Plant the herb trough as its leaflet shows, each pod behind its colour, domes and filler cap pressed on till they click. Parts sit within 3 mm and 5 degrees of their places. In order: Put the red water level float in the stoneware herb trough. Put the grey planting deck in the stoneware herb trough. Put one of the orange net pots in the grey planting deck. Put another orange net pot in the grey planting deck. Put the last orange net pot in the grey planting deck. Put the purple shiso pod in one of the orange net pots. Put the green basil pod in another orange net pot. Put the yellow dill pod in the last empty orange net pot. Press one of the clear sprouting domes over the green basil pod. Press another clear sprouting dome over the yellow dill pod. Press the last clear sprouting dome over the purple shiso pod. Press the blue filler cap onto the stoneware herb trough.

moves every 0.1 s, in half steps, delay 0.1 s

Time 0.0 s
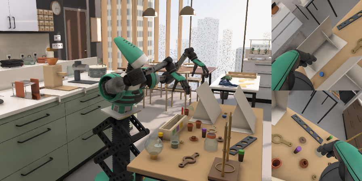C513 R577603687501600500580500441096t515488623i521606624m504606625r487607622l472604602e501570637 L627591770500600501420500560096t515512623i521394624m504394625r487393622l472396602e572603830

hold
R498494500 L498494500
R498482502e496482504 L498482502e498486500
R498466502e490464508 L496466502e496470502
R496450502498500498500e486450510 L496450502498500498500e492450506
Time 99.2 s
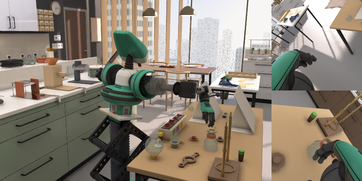C513 R621647645499600501518501402046t515516624i524577625m506577625r490541566l479539559e568585600 L499580845500600500417500444096t515512623i521394624m504394625r487393622l472396602e426593812

R553500401500470498500e444532453
R547500400498472498500e444524459
R539498396498472496500
R535500394500472496500
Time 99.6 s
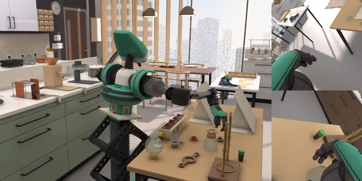C513 R631647625498600501537501407046t515516624i524577625m506577625r490541566l479539559e556591591 L499580845500600500417500444096t515512623i521394624m504394625r487393622l472396602e426594812

R531498392500472498500
R531498392500470498500e444522477
R531498392500470498500e452522482
R529502394500472498500e460514486
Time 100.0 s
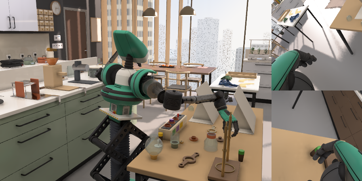C513 R639647600499600501558502418046t515516624i524577625m506577625r490541566l479539559e545595586 L499580845500600500417500444096t515512623i521394624m504394625r487393622l472396602e426594812

R527510400498474498500e470508490
R523522412498474496500e480508494
R517536442500480496500e486506496
R510540472500488498500e498502500
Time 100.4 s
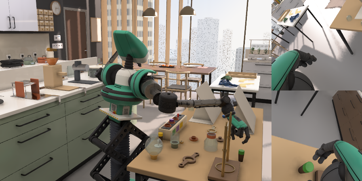C513 R643650584499600500570501429046t515516624i524577625m506577625r490541566l479539559e541596585 L499580845500600500417500444096t515512623i521394624m504394625r487393622l472396602e426593812

R502530490
R502508498
hold
hold
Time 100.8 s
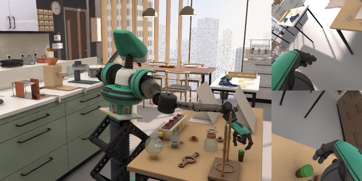C513 R644655582499600500572501431046t515516624i524577625m506577625r490541566l479539559e541596585 L499580845500600500417500444096t515512623i521394624m504394625r487393622l472396602e426594811

R504514502
R508528504500500498500
R506532504
R502528500
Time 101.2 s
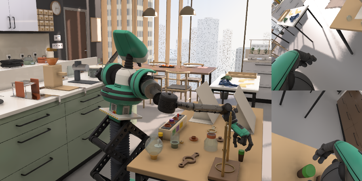C513 R645658582500600500572500431046t515516624i524577625m506577625r490541566l479539559e543596585 L499580845500600500417500444096t515512623i521394624m504394625r487393622l472396602e426594811

R500516500
hold
R500500500
hold
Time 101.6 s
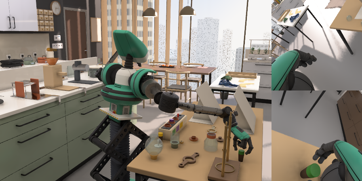C513 R645661582500600500572500431046t515516624i524577625m506577625r490541566l479539559e543596585 L499580845499600500417500444096t515512623i521394624m504394625r487393622l472396602e426594811

Rt500503500i500498500m500498500
Rt500505500i500495500m500496500
hold
Rt500504500i500496500m501496500
Rt500504500i500496500m501496500
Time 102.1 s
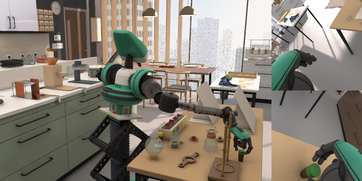C513 R645661582500600500572500431037t515521624i524572625m506573625r490541566l479539559e543596585 L499580845499600500417500444096t515512623i521394624m504394625r487393622l472396602e426594811

Ri500496500m500496500
Rt500504500i500496500m500496500
Rt500504500i500496500m500496500
Rt500504500i500496500m500496500
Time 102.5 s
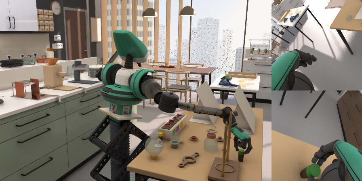C513 R645661582500600500572500431028t515525624i524567625m506568625r490541566l479539559e543596586 L499580845499600500417500444096t515512623i521394624m504394625r487393622l472396602e426594811

Rt500504500i500496500m500496500
Rt500499500i500498500m500501500
Rt500506498i499498499m500498499
Rt501513496i499495498m500495498r500500497l501501498
Rt502518495i499493498m499492497
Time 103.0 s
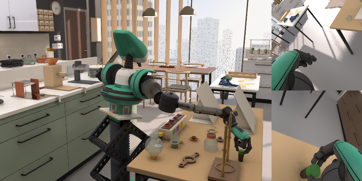C513 R645661582500600500572500431025t515526624i524565625m506567625r490541566l479539559e543596586 L499580845499600500417500444096t515512623i521394624m504394625r487393622l472396602e426594811

Rl501500497
Rt501515496i499492498r500500497l501500497
hold
Rr500500497l500500498
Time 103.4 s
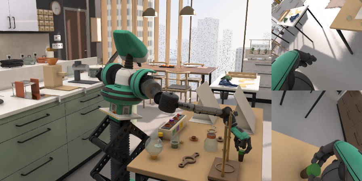C513 R645661582500600500572500431022t515528624i524565625m506566625r490541562l479539556e543596586 L499580845499600500417500444096t515512623i521394624m504394625r487393622l472396602e426594811

Rr500500497l500500498
R500494500
R500470502r500501497l500501498
R500442504500498500500e488504496
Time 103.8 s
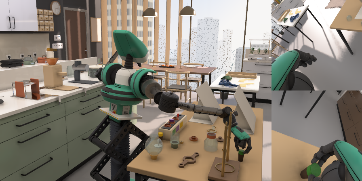C513 R645661582500600500572500431022t515528624i524565625m506566625r490541559l479539553e543596585 L499580845499600500417500444096t515512623i521394624m504394625r487393622l472396602e426594811

R496418518500494500500e488506496
R492410534500492502500r500501498l500501499e492506498
R491416560500490500500
R487434578500490500500
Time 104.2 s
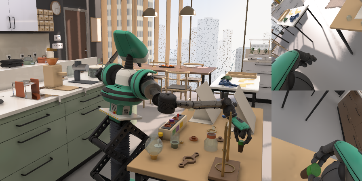C513 R644644587500600500575500434022t515528624i524565625m506566625r490542557l479541552e541596585 L499580845499600500417500444096t515512623i521394624m504394625r487393622l472396602e426593811

R483452592500490502500
R483464602500490502500e514496504
R481478606500490502500e518500506
R481486608500490500500e524494508
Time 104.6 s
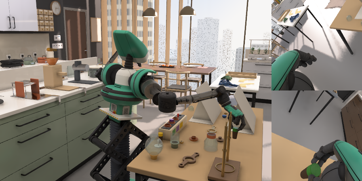C513 R640635606501600500580499440022t515528624i524565625m506566625r490542556l478541551e543595585 L499580845499600500417500444096t515512623i521394624m504394625r487393622l472396602e426594812

R481492608500488502500e530488510
R481494610500488502500e538484514
R481494608502490502500e542486518
R481494608502490500500
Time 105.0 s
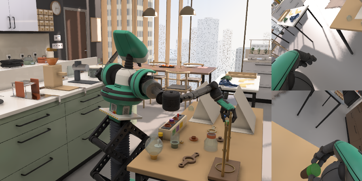C513 R636633632500600499585500447022t515528624i524565625m506566625r490542556l478541551e550593588 L499580845499600500417500444096t515512623i521394624m504394625r487393622l472396602e426594811

R481492606500490500500
R479494606500490502500
R481494608502490502500
R481492608502490500500
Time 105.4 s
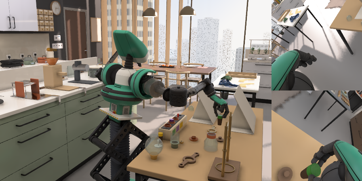C513 R632632651500600500588500452022t515528624i524565625m506566625r490542556l478541551e561587594 L499580845499600500417500444096t515512623i521394624m504394625r487393622l472396602e426594811

R481492608500490500500
R481492606500490500500
R481492606500490500500
R481494606500490500500
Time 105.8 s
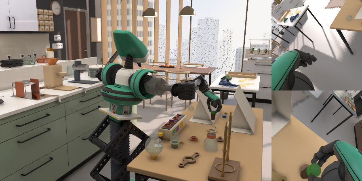C513 R628630674500600500591500458022t515528624i524565625m506566625r490542556l478541551e574581606 L499580845499600500417500444096t515512623i521394624m504394625r487393622l472396602e426594811

R481494602500490500500e551468571
R483494594502490500500t500514497m501493498r499501500l500501499e543468568
R487494576502492500500
R489496558
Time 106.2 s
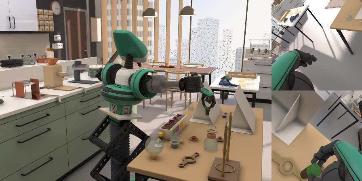C513 R624629694500600500594500465023t515528624i524565625m506566625r490542556l478541551e583575620 L499580845499600500417500444096t515512623i521394624m504394625r487393622l472396602e426594812

R494496532500496500500
hold
hold
R500498498502500500500
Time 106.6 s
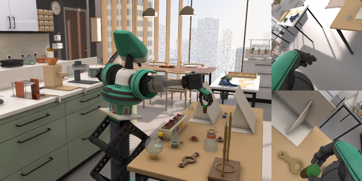C513 R623629700500600499594500467023t514528624i524565625m507567625r490543556l478542551e585574624 L499580845499600500417500444096t515512623i521394624m504394625r487393622l472396602e426593812

hold
B500503495
B501509487
Rt502515495m499492497 B501516477
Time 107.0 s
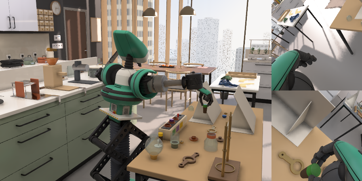C513 R623629699500600500594500466023t514528624i524565625m507567625r490543556l478542551e583574623 L500580845499600500417500445096t515512623i521394624m504394625r487393622l472396602e428594814

B502522468
B502528459
B503534450
B504540442
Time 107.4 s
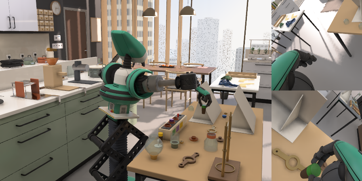C513 R618629693500600500590500457022t515528624i524565625m506566625r490543556l478542551e569574621 L510580851499600500412500453096t515512623i521394624m504394625r487393622l472396602e436594828

B505544435
B506548429
B506552424
B507555420
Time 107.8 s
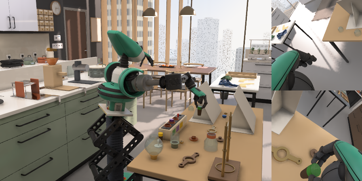C513 R607629683500600500580500440022t515528624i524565625m506566625r490543556l478542551e544574622 L532580858500600500404500471096t515512623i521394624m504394625r487393622l472396602e455593851

B507556417
B507558415
B507558414
B508558415
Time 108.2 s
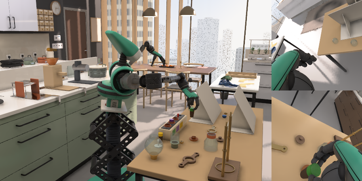C513 R591629674500600500564500423022t515528624i524565625m506566625r490543556l478542551e515574630 L559580862500600501400500494096t515512623i521394624m504394625r487393622l472396602e484593874

B507556417
B507555420
B506552423
B506549428
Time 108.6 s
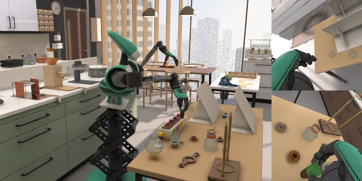C513 R574629669500600500544500410022t515528624i524565625m506566625r490543556l478542551e490574644 L587580859500600500402500518096t515512623i521394624m504394625r487393622l472396602e517593888

B505544435
Rt502514496i498491497 B504540442
B503534449
B503529458
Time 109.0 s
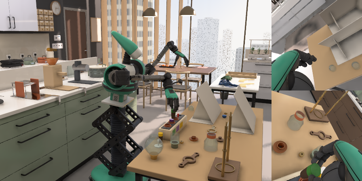C513 R560629668500600500527500404022t515528624i524565625m506566625r490543556l478542551e474574657 L608580853500600501407500536096t515512623i521394624m504394625r487393622l472396602e542593893

B502522467
B501516476
B500509486
hold
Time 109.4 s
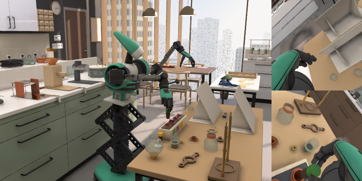C513 R554629668500600500518500402022t515528624i523565625m506566625r490543556l478542551e468574664 L618580848500600500410500544096t515512623i521394624m504394625r487393622l472396602e553593894

hold
hold
hold
hold
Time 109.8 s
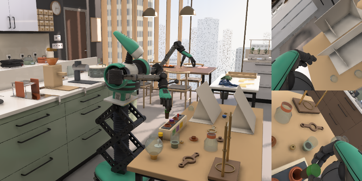C513 R553629668500600500517500402022t515528624i523565625m506566625r490543556l478542551e468574664 L618580847500600501410500544096t515512623i521394624m504394625r487393622l472396602e553594894

hold
hold
hold
R504514496
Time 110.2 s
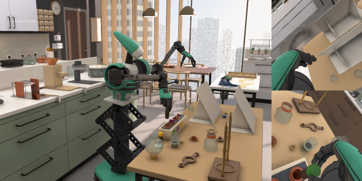C513 R553629668500600500518500402022t515528624i523565625m506566625r490543556l478542551e468574664 L618580847500600501410500544096t515512623i521394624m504394625r487393622l472396602e553594894

R508526494
R508532496
R504526498
R500516500
